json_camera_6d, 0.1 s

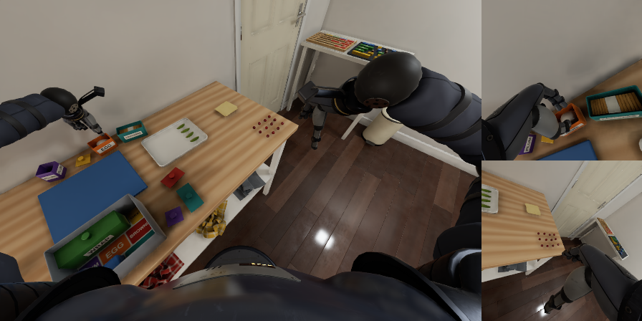R 191 -89 454, 0 57 82, -5 -82 57, 96, tips 15 -12 123, 21 106 124, 4 106 125, -13 107 122, -28 104 102. L -586 -122 662, 0 57 82, 78 52 -36, 26, tips 15 -27 124, 24 -67 125, 7 -68 125, -10 -40 64, -21 -40 58. Base. Camera 572, 0 -57 -82
{"right": {"position": [0.191, -0.089, 0.454], "rotation": [-0.999, 0.038, -0.026, -0.046, -0.819, 0.573], "gripper": 0.096, "thumb": [0.015, -0.012, 0.123], "index": [0.021, 0.106, 0.124], "middle": [0.004, 0.106, 0.125], "ring": [-0.013, 0.107, 0.122], "little": [-0.028, 0.104, 0.102]}, "left": {"position": [-0.586, -0.122, 0.662], "rotation": [0.632, -0.640, 0.438, 0.775, 0.520, -0.359], "gripper": 0.026, "thumb": [0.015, -0.027, 0.124], "index": [0.024, -0.067, 0.125], "middle": [0.007, -0.068, 0.125], "ring": [-0.010, -0.040, 0.064], "little": [-0.021, -0.040, 0.058]}, "base": [0.000, 0.000, 0.000]}

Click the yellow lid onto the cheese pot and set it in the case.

{"right": {"position": [0.192, -0.089, 0.454], "rotation": [-0.999, 0.037, -0.026, -0.045, -0.819, 0.572], "gripper": 0.096, "thumb": [0.015, -0.012, 0.123], "index": [0.021, 0.106, 0.124], "middle": [0.004, 0.106, 0.125], "ring": [-0.013, 0.107, 0.122], "little": [-0.028, 0.104, 0.102]}, "left": {"position": [-0.616, -0.099, 0.647], "rotation": [0.519, -0.702, 0.488, 0.855, 0.426, -0.296], "gripper": 0.030, "thumb": [0.015, -0.025, 0.125], "index": [0.023, -0.070, 0.125], "middle": [0.007, -0.069, 0.125], "ring": [-0.010, -0.040, 0.066], "little": [-0.021, -0.039, 0.060]}, "base": [0.000, 0.000, 0.000]}
